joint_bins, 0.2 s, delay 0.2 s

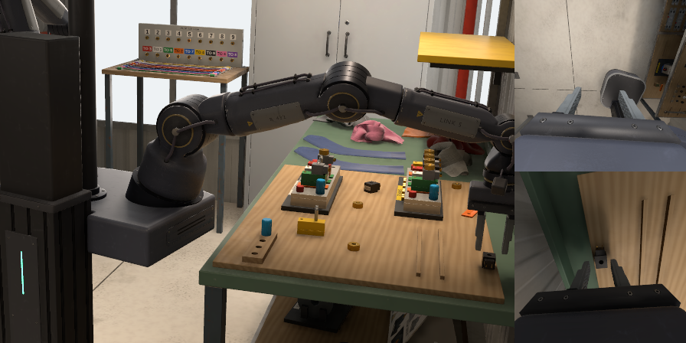R joints 82 53 23 31 -25 79 99, 200 -811 56, 0 1 -100, -18 98 1, 38. L joints 26 2 7 115 -23 58 3, 336 358 168, 0 1 -100, 18 -98 -1, 70. Torso joints 541. Base. Camera -1213 -973 562, 87 42 -27, 44 -90 4

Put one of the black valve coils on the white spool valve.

128 130 127 130 128 124 128 89 128 128 128 128 128 128 128 162 128 128 128 128
